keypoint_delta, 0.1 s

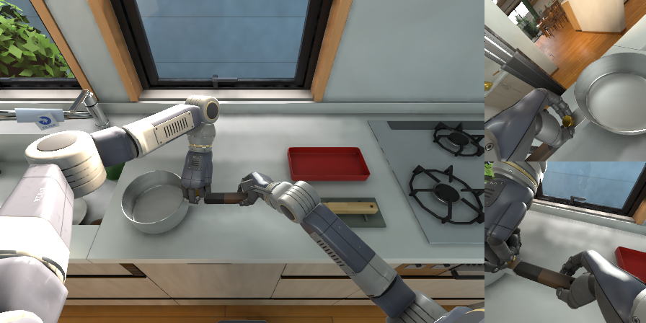R 2 608 368, -50 87 1, 1 0 100, 22, tips 15 29 124, 23 66 125, 6 66 126, -10 43 56, -22 42 51. L -131 579 367, 0 100 0, 16 0 99, 19, tips 15 -29 124, 24 -63 125, 6 -64 126, -10 -40 66, -22 -39 60. Base. Camera 670, 0 77 64, 100 0 0

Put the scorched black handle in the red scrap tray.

R500500500500500514500500485t503529489i498485495m499486495r500500500l500500500 L500501501496499483504499515t501488496i499504498m500505497r500500497l501500497 B500500500
